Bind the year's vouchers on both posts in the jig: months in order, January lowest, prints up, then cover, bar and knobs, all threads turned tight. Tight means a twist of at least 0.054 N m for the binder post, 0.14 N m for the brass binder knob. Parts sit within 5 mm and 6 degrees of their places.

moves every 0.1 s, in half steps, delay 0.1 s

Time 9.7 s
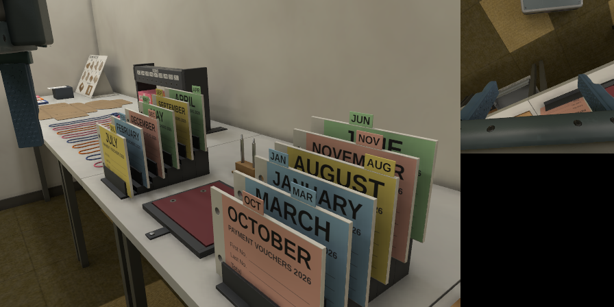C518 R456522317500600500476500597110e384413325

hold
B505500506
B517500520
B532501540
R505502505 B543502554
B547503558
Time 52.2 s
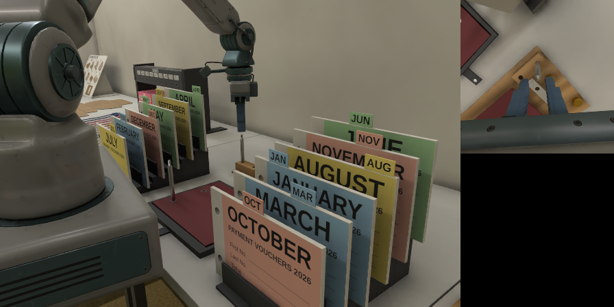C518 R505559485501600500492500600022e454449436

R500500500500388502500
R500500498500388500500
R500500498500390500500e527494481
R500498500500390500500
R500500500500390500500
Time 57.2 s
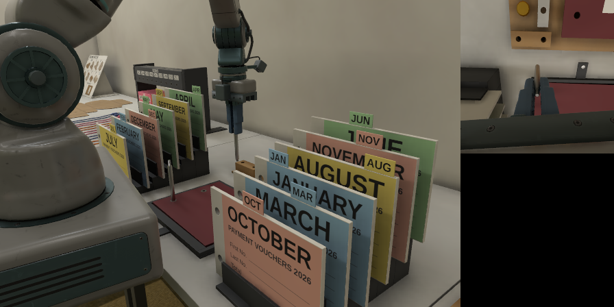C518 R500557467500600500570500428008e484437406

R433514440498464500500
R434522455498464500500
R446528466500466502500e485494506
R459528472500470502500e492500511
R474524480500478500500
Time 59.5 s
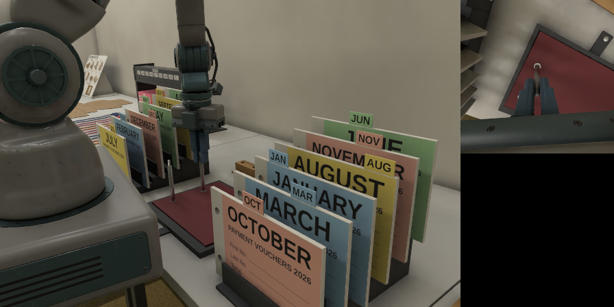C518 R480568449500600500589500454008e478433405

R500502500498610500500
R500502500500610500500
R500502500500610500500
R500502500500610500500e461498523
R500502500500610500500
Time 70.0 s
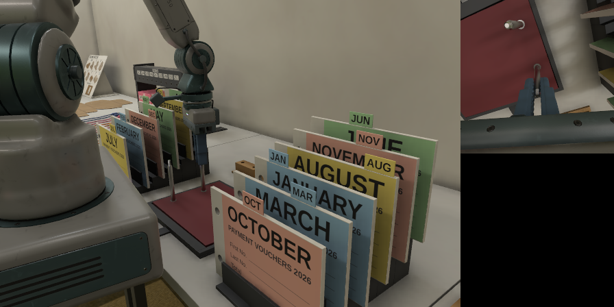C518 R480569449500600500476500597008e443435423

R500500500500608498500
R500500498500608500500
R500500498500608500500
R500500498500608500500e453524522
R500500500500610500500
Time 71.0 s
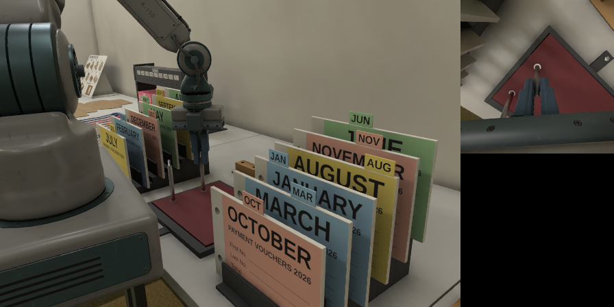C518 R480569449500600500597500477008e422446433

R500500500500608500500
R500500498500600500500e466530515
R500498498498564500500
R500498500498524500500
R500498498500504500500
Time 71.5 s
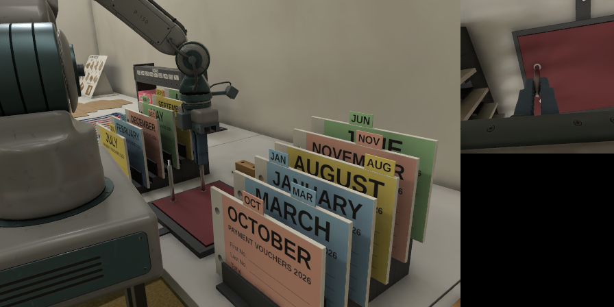C518 R480569449500600500551500414008e413454437

R500498498
hold
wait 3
R502496498
hold
hold
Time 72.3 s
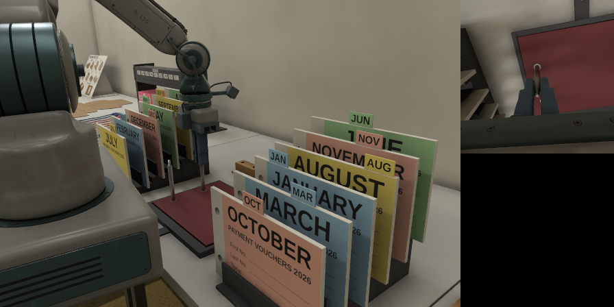C518 R480569449500600500551500414008e413454437

hold
R500498500500500500510
R500498500500500500509
hold
hold
R500500500500492500500
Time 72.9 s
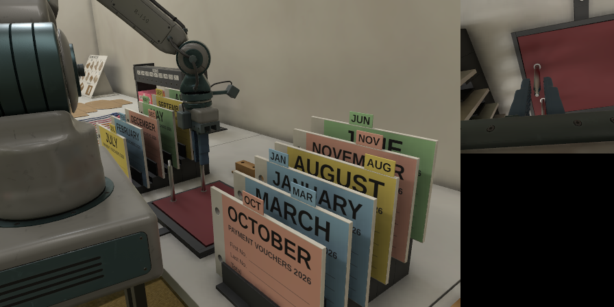C518 R480568449500600500551500414017e414453437

R500500500500454500500
R500500498500414500500
R500500498500394500500
R500500500500392500500e530472486
R500500500500392500500
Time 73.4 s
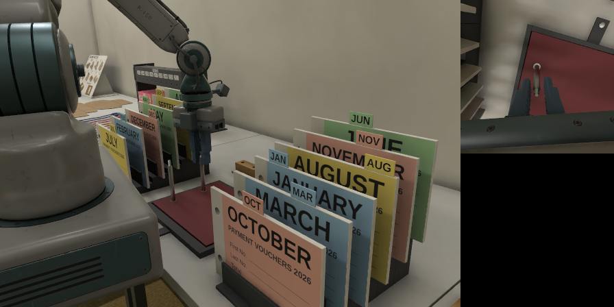C518 R480569449500600500588500452017e419449435

R500500500500390500500
R500498500500390500500
R500498500500390500500e533476482
R500500500500390500500
R500500500500392500500
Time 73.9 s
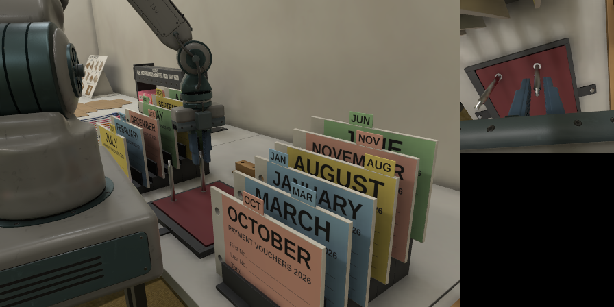C518 R480568449500600500586500550017e428441430

R500498500500392500500
R500498498500390500500
R500500498500390500500
R500500500500392500500e534488485
R500500500500392500500
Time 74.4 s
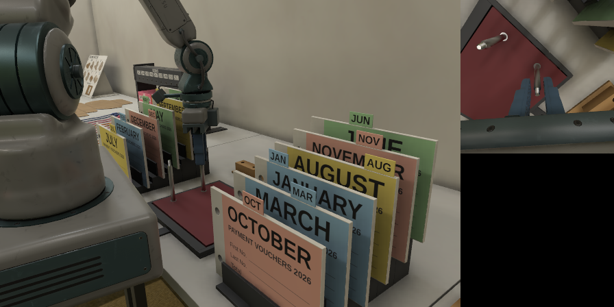C518 R480568449500600500501500600017e439435425

R500500500500392500500
R500500498498392500500
R500498500498390500500
R500498502500390500500
R500500500500392502500
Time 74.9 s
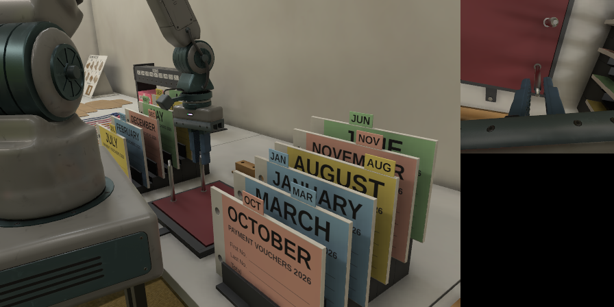C518 R480568449501600500415501553017e449433420

R500500498500392500500e530496484
R500500500500392500500
R500500500500392500500
R502500498500392500500
R500500498500392500500
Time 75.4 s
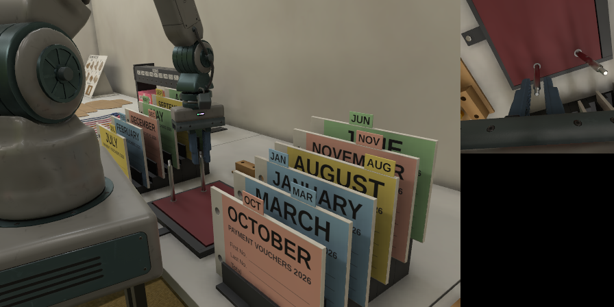C518 R480568449500600500411500455017e458431416

R498500500500392500500
R500500500500392500500e528500486
R500500500500392500500
R500500500500390500500
R500500500500390500500
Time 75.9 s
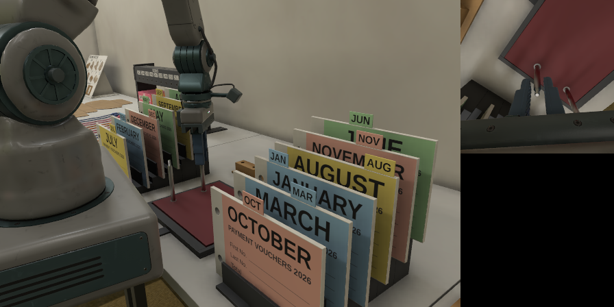C518 R480568449501600500492500400017e467431412

R500500498500392500500
R500500498500392500500e530506484
R500500500500392500500
R500500500500400500500
R500500500500438500500
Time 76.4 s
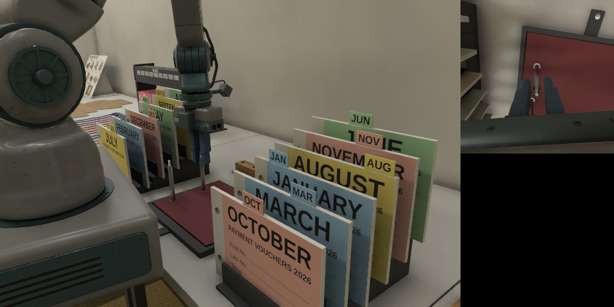C518 R480569449501600500582500442017e476433407

R500500500500478502500
hold
R500500500500500500483
hold
hold
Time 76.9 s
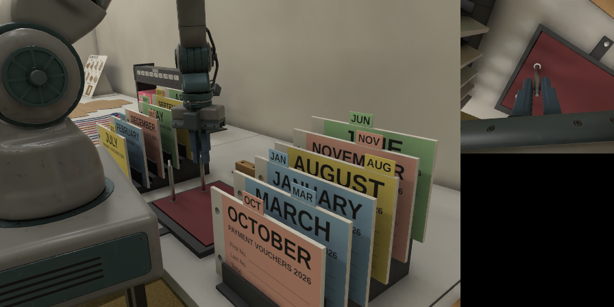C518 R480569449500600500594500467008e479434405

hold
R500500500500508500500
R500500500500546500500
R500500500500586500500
R500500500500606500500e461492521
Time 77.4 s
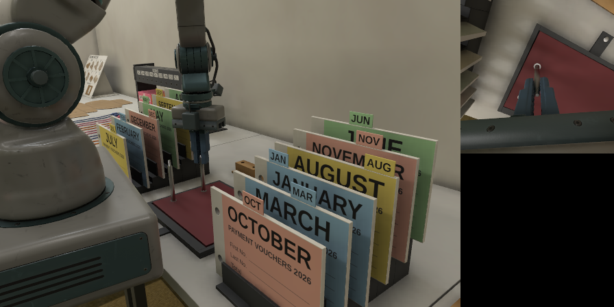C518 R480569449500600500589500454008e478433406

R500500500500610500500
R500500500500608500500
R500500500500608500500
R500500500500610500500
R500500500500610500500
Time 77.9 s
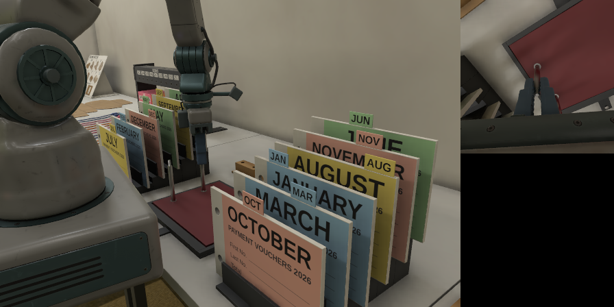C518 R480569449500600500508500400008e469432411

R500500500500608500500
R500500500500608500500e461500519
R500500500500608500500
R500500500500608500500
R500500500500608500500
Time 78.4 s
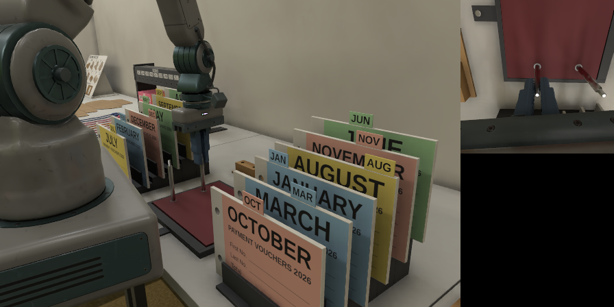C518 R480569449500600500419500442008e459431415

R500500500500608500500
R500500500500608500500
R500500500500610500500
R500500500500610500500e461508521
R500500500500608500500
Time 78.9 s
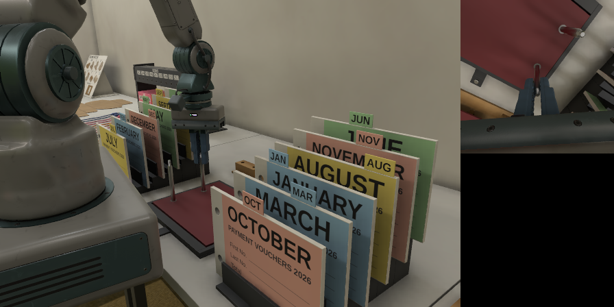C518 R480569449500600500408500539008e451432419

R500500500500608500500
R500500498500608500500
R500500498500608500500
R500500500500608500500e457516520
R500500500500608500500
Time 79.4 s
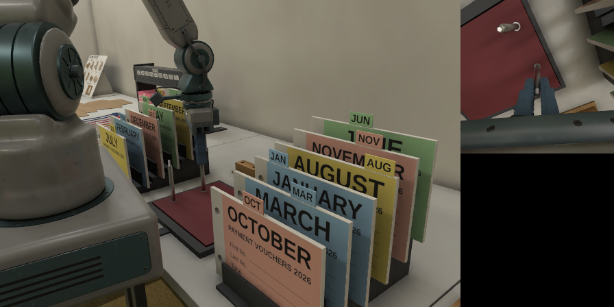C518 R480569449500600500486500599008e441435424

R500500500500610500500
R500500500500610500500
R500500498500608500500e457524520
R500500498500608500500
R500500500500608500500
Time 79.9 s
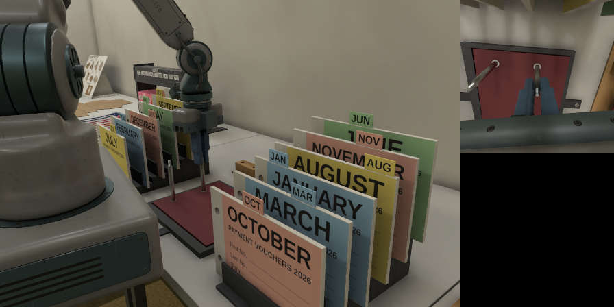C518 R480569449500600500577500563008e429441430

R500500500500610500500
R500500500500610500500e459530521
R500500498500608500500
R500500498500608500500
R500500498500610500500e466532515
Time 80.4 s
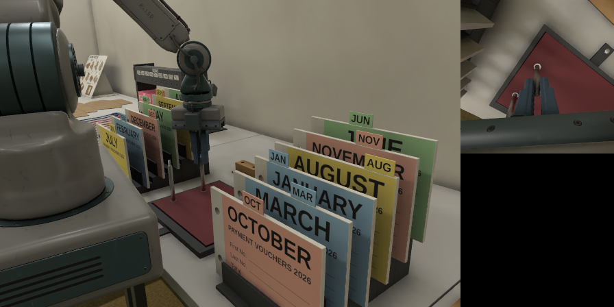C518 R480569449500600500594500467008e419448435

R500500500498602500500
R500498500498564500500
hold
R500500498500504500500
hold
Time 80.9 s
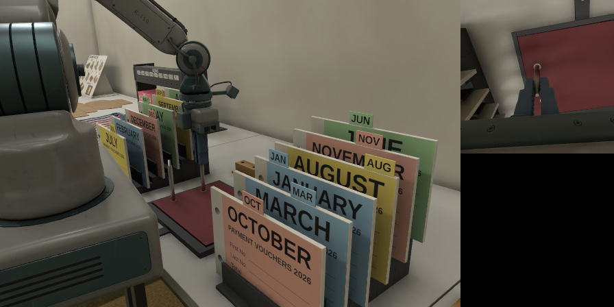C518 R480569449500600500551500414008e413454437

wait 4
R500500498
hold
hold
R500500498500500500510
R500500498500500500509
hold
hold
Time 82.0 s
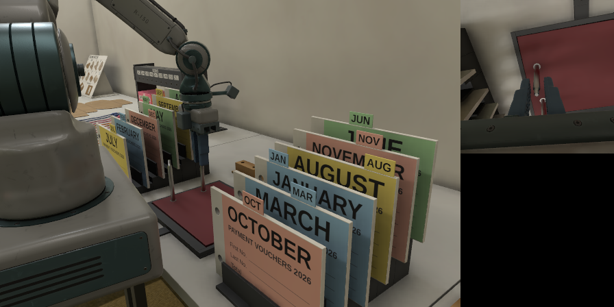C518 R480569449500600500551500414018e414453437

R500500500500474500500
R500500500500432500500
R500500500500402500500e524476489
R500500500500392500500
R500500500500390500500
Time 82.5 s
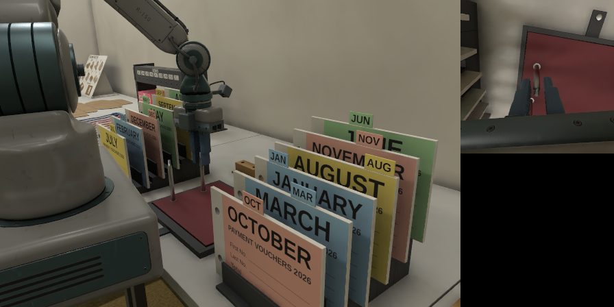C518 R480569449500600500582500443017e417450436

R500498500500390500500
R500498500500390500500e532476484
R500500500500390500500
R500500500500392500500
R500500498500392500500
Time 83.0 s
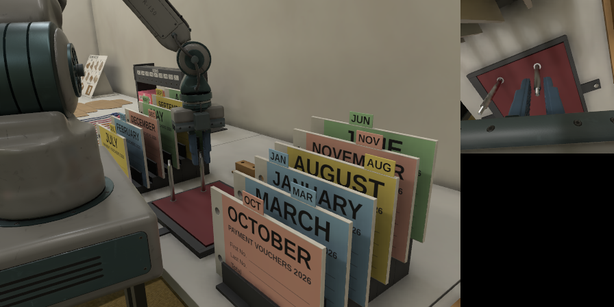C518 R480569449500600500591500542017e426443431

R500500498500390500500
R500498500500390500500e535482483
R500498500500392500500
R500500500500392500500
R502500500500390500500
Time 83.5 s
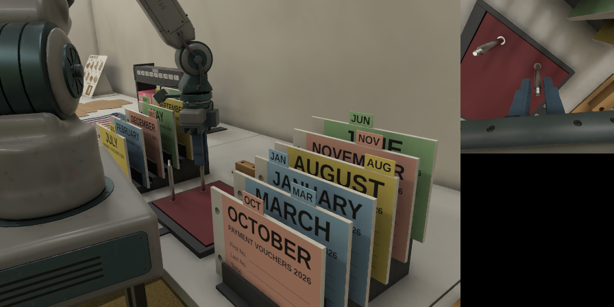C518 R480569449500600500512500599017e437437426

R500500500498390500500
R498500500498392500500
R500500500500392500500
R502498500500392502500
R500498500500392502500e530494484
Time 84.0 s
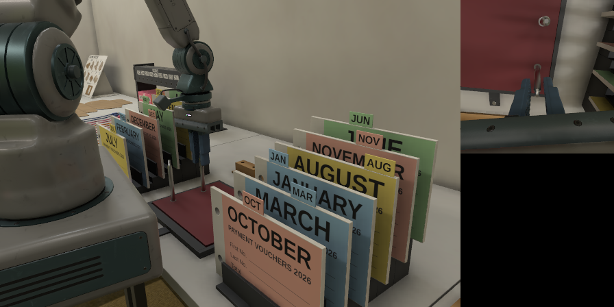C518 R480569449501600500421501561017e448433421

R500500500500392500500
R500500498500392500500
R500500498500390500500
R500500500500390500500
R500500500500392500500
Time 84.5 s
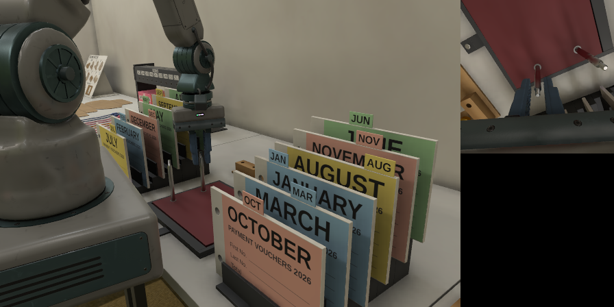C518 R480569449500600500407500464017e457432417

R500500500500392500500
R500500500500392500500
R500500500500392500500e528500486
R500500500500392500500
R500500498500392500500
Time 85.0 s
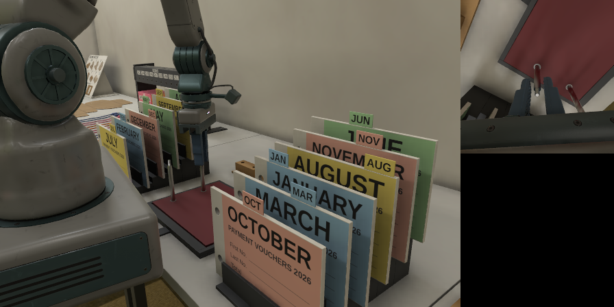C518 R480569449500600500482500402017e466432412

R500500498500392500500
R500500500500392502500e532504484
R500500500500392502500
R500500500500392500500
R500500498500416500500
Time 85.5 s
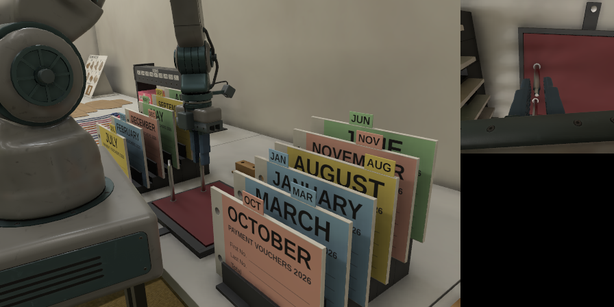C518 R480569449500600500575500434017e475433408

R500500500500458500500
hold
hold
R500500500502502500483
hold
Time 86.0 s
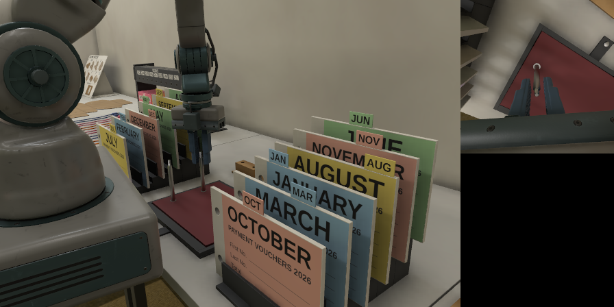C518 R480569449500600499595499468017e478434406

hold
hold
R500500500500526500500
R500500500500570500500
R500500500500600500500
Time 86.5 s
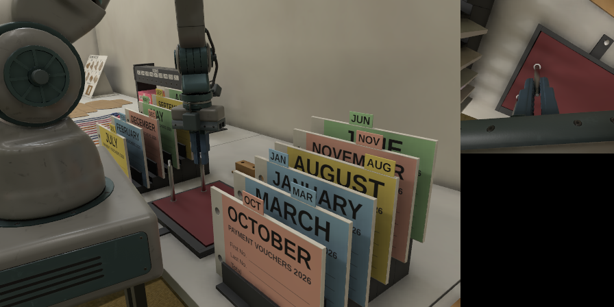C518 R480569449500600500592500460008e478433406

R500500498500608500500
R500500498500610500500
R500500500500610500500e461496519
R500500500500610500500
R500500500500610500500
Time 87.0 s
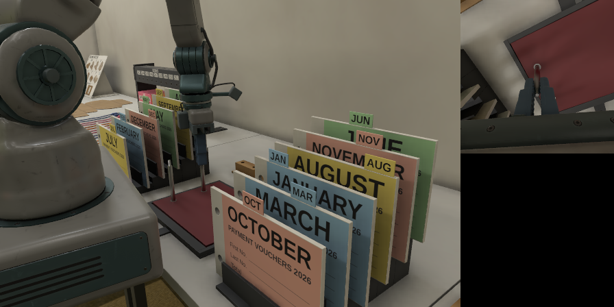C518 R480569449500600500517500401008e469432411

R500500500500610502500
R500500500500610500500
R500500500500610500500e463500519
R500500500500610500500
R500500500500610500500
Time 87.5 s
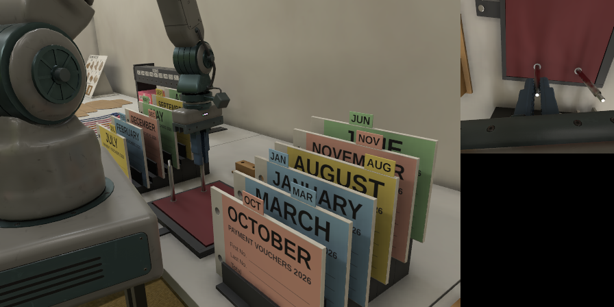C518 R480569449500600500423500436008e460432415

R500500498500610500500
R500500498500610500500
R500500500500610500500e461506519
R498500500500610500500
R498500500500610500500
